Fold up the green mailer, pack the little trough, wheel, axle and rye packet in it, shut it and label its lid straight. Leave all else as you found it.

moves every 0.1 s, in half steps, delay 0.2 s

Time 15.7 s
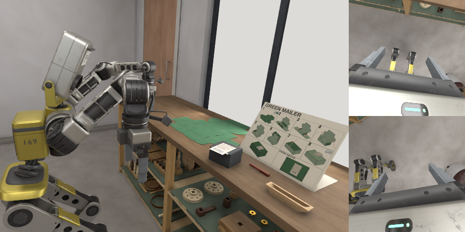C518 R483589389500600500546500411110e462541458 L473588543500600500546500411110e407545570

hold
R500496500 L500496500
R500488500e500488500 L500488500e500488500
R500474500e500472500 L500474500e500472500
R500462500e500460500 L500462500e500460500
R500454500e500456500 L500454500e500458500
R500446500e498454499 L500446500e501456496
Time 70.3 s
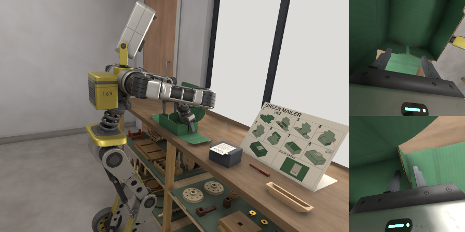C518 R539631583536591522552500415034e545563507 L503619631500600500415500448079e439560664

R488418491485500522495
R494408476483500528500
R503420458482500530486
R519450432482500530500e504468446
R532480411483500528493
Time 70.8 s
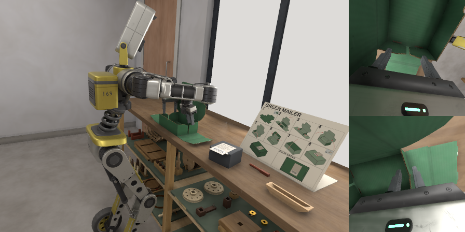C518 R538616580520597513552500415017e546553502 L503619631501600500415500448079e439560664

R541506404485500522500
R544522406490500515500
R546538413495500509500
R548550420497500503492
R549556422
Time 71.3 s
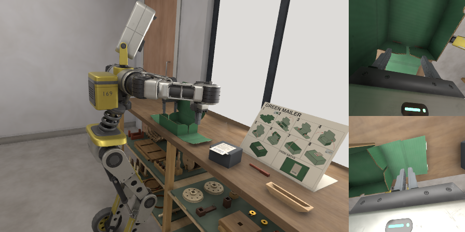C518 R546613559501600501552500415008e545553486 L503619631501600500415500448079e439560664

R545552427e480508445
R529532453
R510510485
hold
hold
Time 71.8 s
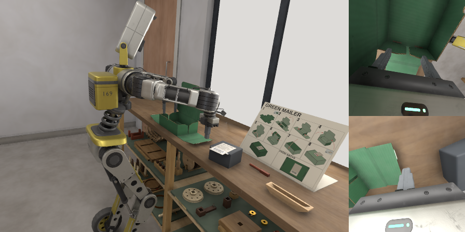C518 R557625540500600500552500415000e541556471 L503619631500600500415500448079e439560664

hold
R496544509
R493582519
R490564522505500504500
R490518520511500506500
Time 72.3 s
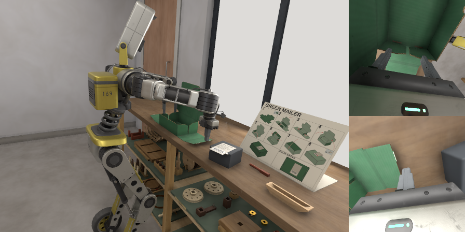C518 R557632541500600500552500415000e541557472 L503619631501600500415500448079e439560664

R493482512512500507500
R498464506512500507500
R497462507514500508500
R494466511515500510500
R488454519521500512500
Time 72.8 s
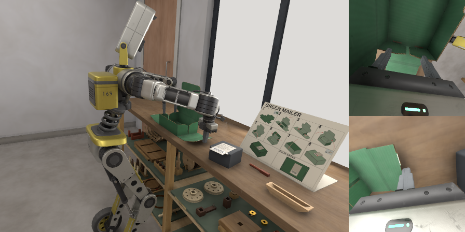C518 R555632544494599509552511415000e541560472 L503619631501600500415500448079e439560664

R482440530527500514510
R476434540524500516507
R472438545520500514515e502484501
R470444551517500511500
R469452554512500507540
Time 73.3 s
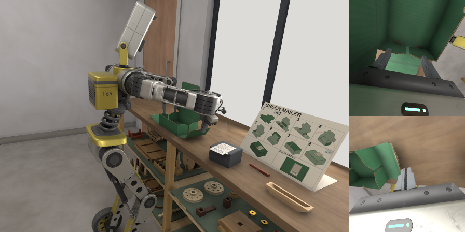C518 R551617551482594529549534419004e539558467 L503619631501600500415500448079e439560664

R465468559504500501540
R463482563496500499528
R463496563493500497500
R463506563491500495500
R464518561493500495500e517494568
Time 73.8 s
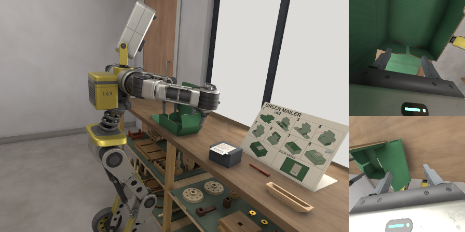C518 R541608566480592533548539421082e542555475 L503619631501600500415501448079e439560664

R465528559494498498500e512504569
R469540553e508514559
R472550545496500499500
R479544528487500495500
R484532513474500495487
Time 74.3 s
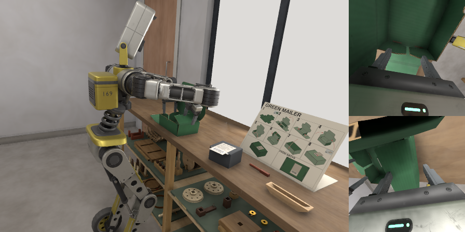C518 R532615582482594529549534420082e546556493 L503619631501600500415501448079e439560664

R487528501468498499500
R488532493466498504484
R490536488467496509500
R489534485468496511500
R492522488480498507500
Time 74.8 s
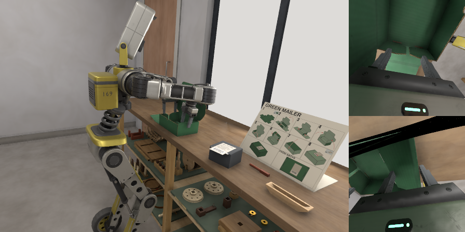C518 R528624584482598505550513414065e546558509 L503619631501600500415501448079e439560664

hold
hold
R502502501498498499490
hold
R503502499500500500500
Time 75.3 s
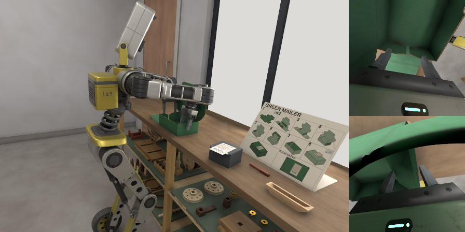C518 R527627582478597493551505414064e544560515 L503619631501600500415501448079e439560664

hold
hold
hold
R497510492489498507500
R492520482480498514492
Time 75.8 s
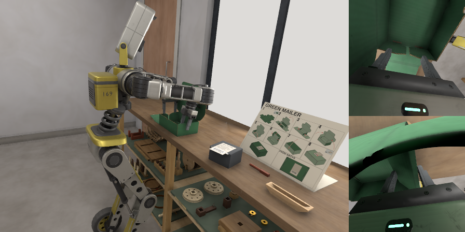C518 R527627582478597493551506414055e544560515 L503619631501600500415501448079e439560664

R489524479479498516500
R492520482485498516483
R496512488
R501506492497500503486
R505500493
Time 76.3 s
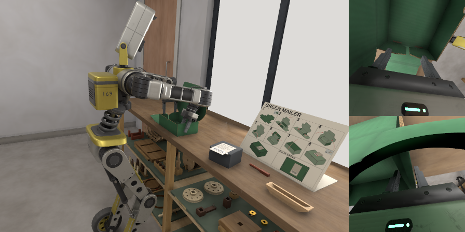C518 R525632577467592480552500415038e543564518 L503619631501600500415501448079e439560664

R506498489498500499490
R508496490498500499490
R507496494497500497490
R506494496497500497490
R503494499498500499492
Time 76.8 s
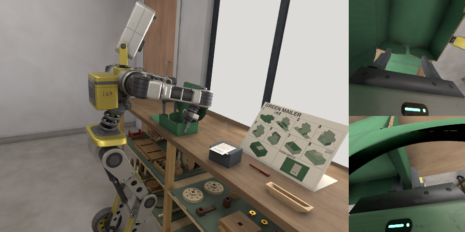C518 R525631576466592481552501415017e544564517 L503619631501600500415501448079e438560664

hold
R500498504500500500500
hold
hold
R501506503 L492488503499498502484
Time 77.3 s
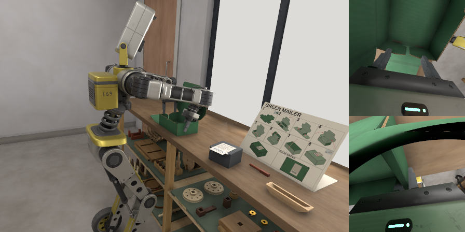C518 R526630575467592479552499415009e544563517 L503619631501600500415501448079e438560664

R499512502 L488464510499492502476
R499514502 L488460519500482500500
R497516501 L486476525500474500493
R497526501 L484488530499468502500
R498536499 L483492532499468502492e471490508
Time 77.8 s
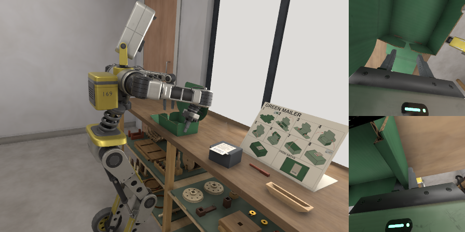C518 R526631576467592479552500415009e543564517 L500612634500600500422501438048e435557666

R498540499 L483492532500468500500e471486508
R496542499e496516505 L483492532500468500493e469492508
R496542499 L483492532500470500500
R495544496 L485494535500470500492
L483498534499468502500
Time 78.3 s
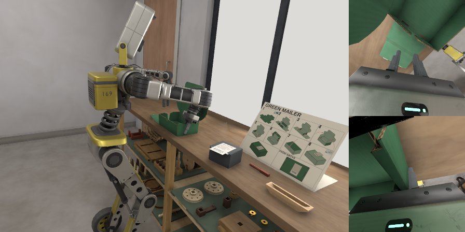C518 R527634576469593481552500415009e543565517 L495609642501600500441500419033e428555667

L485500533499468502494
R492538493 L486504531500470500500
R492540493494500511503 L486506531500470500500
R492542493 L487510529499468502500
R492544493 L489514528499468502495
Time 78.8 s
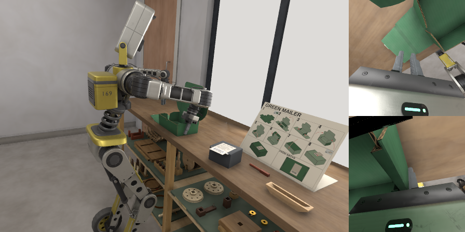C518 R527635576471594482552500415009e543564517 L490609650501600500467500406019e421555668

R491544490 L489520528500468500500
L489522528500470500500
L489524528500470500500
R488540487 L490524526500468500495
R488526487 L490526526499468502500
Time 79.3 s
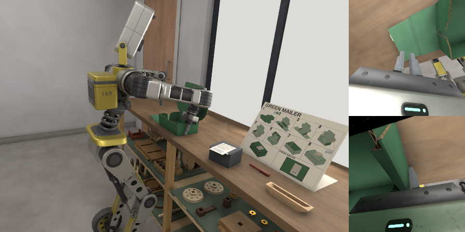C518 R527636577473595485552501414013e543564516 L485613657501600500496500400014e415556669

R488510487 L489524528499470502500
R489498489 L488524525500470500500
R491490490 L486522525500468500492
R492492493 L484520524500468500500
R495496496495500507495 L484522524500470500500e487496499
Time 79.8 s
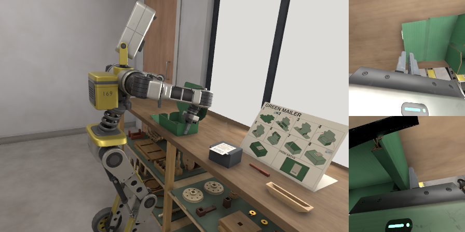C518 R527634576469593481552500415012e544564517 L482620664500600500529500404000e410558669

L484522524500470500500
L487520523500470500500
L492514514500482500500
hold
L500502500
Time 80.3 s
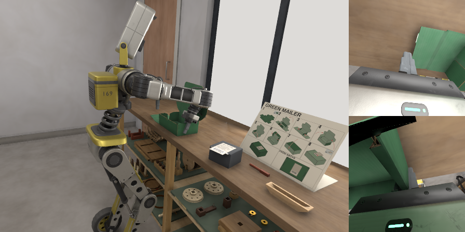C518 R526633576467592480552500415009e543564517 L478625670500600500551500414000e407558668

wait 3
R498502499
R498504499
hold
hold
L505548493
L509586486
L511568483494500498500
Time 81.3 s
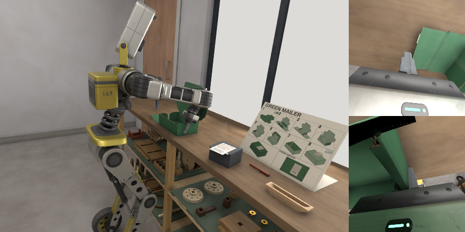C518 R526633576467592480552500414009e543564517 L478626670500600500552500414000e408560668

L513520482492500493500
L509482488490500492500
L505464493488500493500
L505460493486500492500
L505464491483500489500
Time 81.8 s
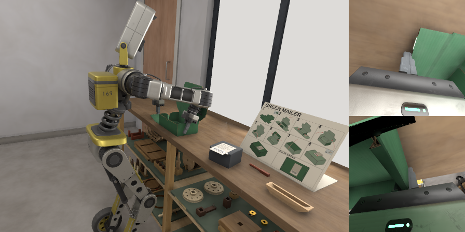C518 R526633576467592480552500414009e543564517 L481636666503600495552494415000e409562668

L511454483477500487500
L517442472475500486510
L523436462476500484507
L528438455479500488525
L531444452483500489500e506488502
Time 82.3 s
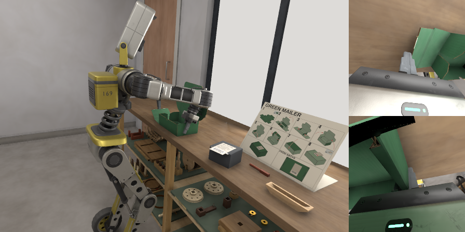C518 R526633576467592480552500414009e543564517 L483623662514596477550473418000e405560668

L533452446488500493540e514488503
L535466443494500498540
L537482437504500501527
L539496438509500505500
L539506438509500505500
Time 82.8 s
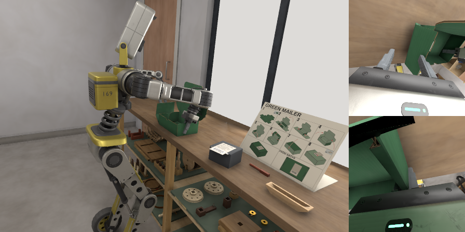C518 R526634576467592480552500414009e543564517 L492608647521591465547459422079e410557669

L538518440507500505500
L535528441
L531542447
L525550456503502503500e544516491
L514544469511502511500e551504489
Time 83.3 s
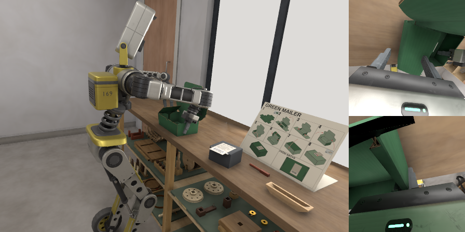C518 R526634576467592480552500414009e543564517 L502611632518594470549465420082e422559668

L503532480518500520487
L495530490517500528500
L489532494511502532497
L482534495506504534500
L480534497505504532500
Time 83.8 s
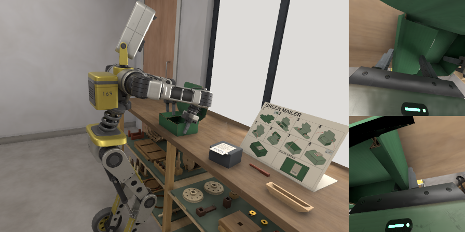C518 R526634576467592480552500414009e543564517 L505621624506598480552480417069e436561665

L485522499503504520500
hold
L499502502501500503500
L500502500502500501489
hold
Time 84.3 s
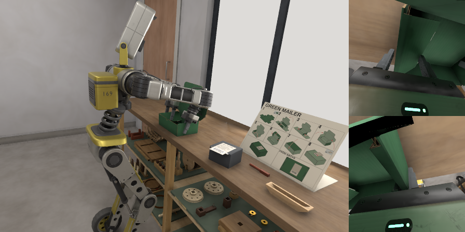C518 R526634576467592480552500415009e543564517 L501627623484597484552494415066e445563661

hold
hold
L490510503499500513500
L480520503497502525492
L476524502493502525500
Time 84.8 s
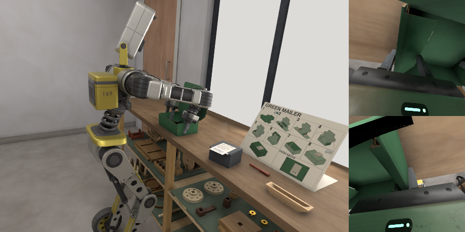C518 R526634576467592480552500415009e543564517 L501628623483597484552495415055e445563661

L480520501493502519491
L486512503496502511500
L492506503499500504486
L495500507
L496498509502500501490
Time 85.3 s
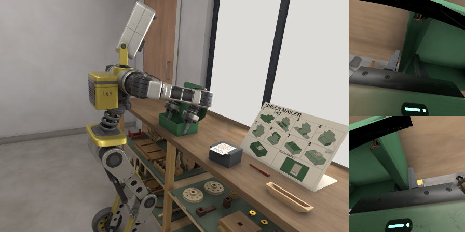C518 R526634576467592480552500415009e543564517 L496632624467592480552500414028e448566659

L496496509502500501490
L497496507504500501490
L498494506504500501490
L499494502502500501492
hold
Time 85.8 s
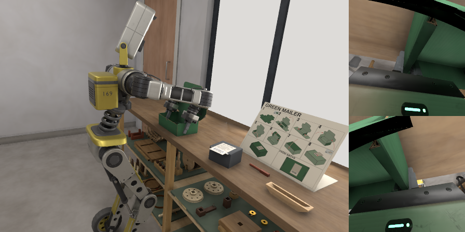C518 R526634576467592480552500415009e543565517 L495631626467592479552499415013e447566660

hold
hold
L503510499
L503520499
L500526500
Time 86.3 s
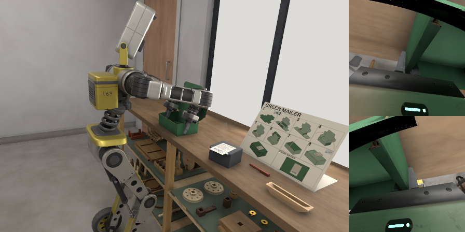C518 R526634576467592480552500415009e543565517 L495631626466592480552500415009e447565660

L500534500
L500538500
L499540497
L496542499
L495544496
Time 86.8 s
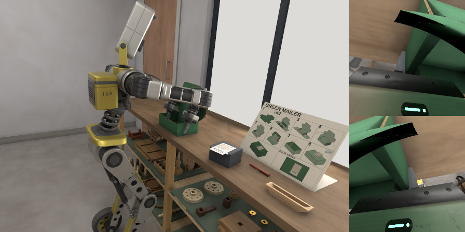C518 R526634575467592480552500414009e543565517 L496634626468593481552500415010e447567659

L493542495495500507500
hold
L491538495
L491540495491500512503
L491542495
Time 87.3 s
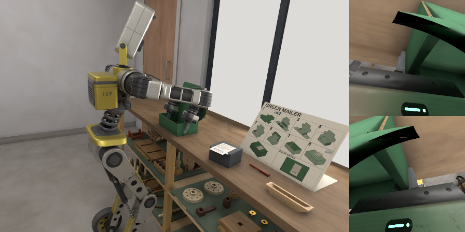C518 R526634575467592480552500414009e543565517 L497635626471594483552500414010e446567659

L489544494
L487544495
hold
hold
L485540494
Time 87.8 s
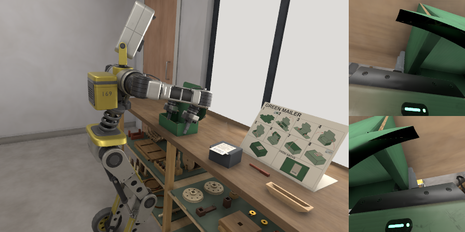C518 R526634575467592480552500414009e543565517 L497636626475595483552499415013e445568660

L485526494e518512487
L483510494e519502490
L485498494
L487490495
L491492496
hold
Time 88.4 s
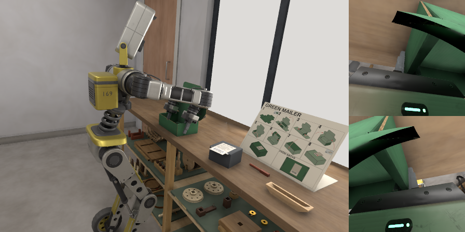C518 R526634575467592480552500414009e543565517 L497635626471594482552499415013e446566660

R500502500 L498500499499500504500
L500500500
L500500500499500502495
hold
hold
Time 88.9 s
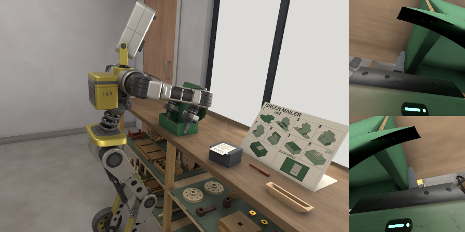C518 R526633575467592480552500414009e543564517 L495633626467592480552500414010e447566659

hold
R500502504 L501502503
R507502522 L507502520
R514502542 L513500539
R517500551 L516500549
R517500551500498500500 L518500549
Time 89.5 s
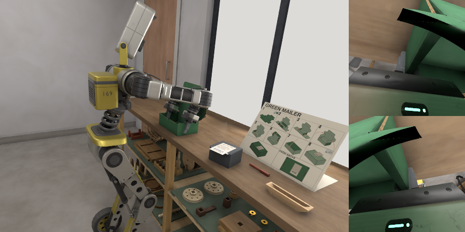C518 R526633577467592480552500414009e543565519 L496633627467592480552500414010e447566659

R517500551 L518500549
R516500549 L516498547
R509500531 L510498530
L503500510
hold
